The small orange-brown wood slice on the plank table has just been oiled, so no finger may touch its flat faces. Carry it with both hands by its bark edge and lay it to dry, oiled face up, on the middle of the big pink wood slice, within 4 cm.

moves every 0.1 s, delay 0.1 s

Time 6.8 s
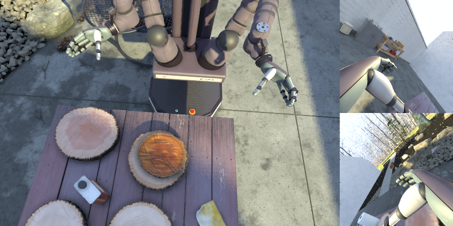C565 R415674398472514405405508529114t515476637i521609641m504609641r487610636l472611618e463663531 L596681353471516406404500530114t515524637i521391641m504391641r487390636l472389618e614654495

hold
Lm500502500
Li498500500m500520499r500512501l500503502
Li496500500m500553482r501549491l498528508
L500500500i495500500m502565459r502571464l501567494
Li496500500m503548444r504559438l505575459
Lr502528452l507545439
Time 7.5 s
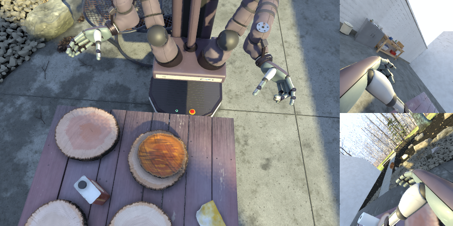C565 R415674398472514405405508529114t515476637i521609641m504609641r487610636l472611618e463663531 L596681353471516406404500530087t515525637i516391641m505454610r489455612l472443621e614654495

Lr502505473l503511455
Lm500501495r500499490l502499484
Ll501499495
Rm500498500 Lr500500498l501499497
Ri498500500m500476498r500488501l500497502
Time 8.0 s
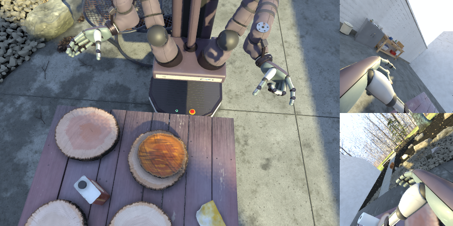C565 R415674398472514405405508529114t515476637i521609641m504609641r487610636l472611618e463664531 L596681353471516406404500530082t515525637i515391641m507465580r491467570l478470564e614654495

Ri496500500m501443479r501451491l498472508
Ri495500500m502434452r502429464l501433494
Ri496500500m502456447r504441438l505425459
Rm502483464r502472452l506455439
hold
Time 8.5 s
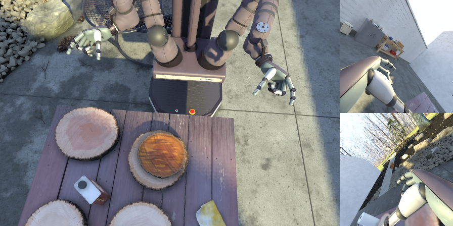C565 R415674398472514405405508529083t515475637i515609641m506537589r490533587l475532595e463664531 L596681353471516406404500530082t515525637i515391641m507465580r491468570l478469563e614654495

Rm500499495r501499492l502501484
Rr500501494l501502495
R502504495500498500500r500501495 L496504499500501500500
R504512488501496501500r500501498 L489511496501503499500
R508524478502492502500 L480521493502505498500
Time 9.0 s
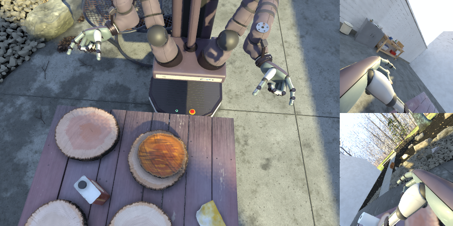C565 R415674397473514405404508528082t515475637i515609641m506535580r491532571l477532563e463663531 L595681353470516406405500530082t515525637i515391641m507465580r491468570l478469563e614654495

R511534469503489503500 L472530491503507497500
R513542462504485503500 L466537489503508497500
R515547457505483503500 L461542488503509497500
R516550455505481504500 L458545486503511496500
R517551454505481504500 L457546486504512496500
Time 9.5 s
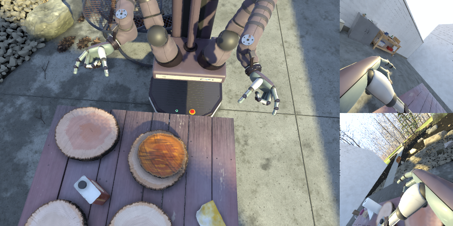C565 R420689384489517402401503511082t515475637i515609641m506535580r491532570l477532563e459659522 L583694349462521410408502540082t515525637i515391641m507465580r491468570l478469563e613652486

R518552454505480504500 L457546486504512496500
R519552454506479504500 L457547486505512496500
R518552454506478505500 L457547486505513495500
R518551454506477505500 L457547486505513495500
R518550455506476505500 L457546486505514495500
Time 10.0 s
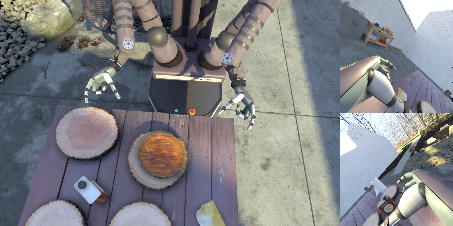C565 R429710365516525405402497483082t515475637i515609641m506535580r491532570l477532563e451653501 L565714343449529419416505555082t515525637i515391641m507465580r491468570l478469563e608648467

R518548456506476505500 L458545487505514495500
R518546459506476505500 L461542487505515495500
R518544461506476506500 L463541488505515495500
R517542464506476505500 L465538488504514495500
R516540466506476505500 L467536489504514495500
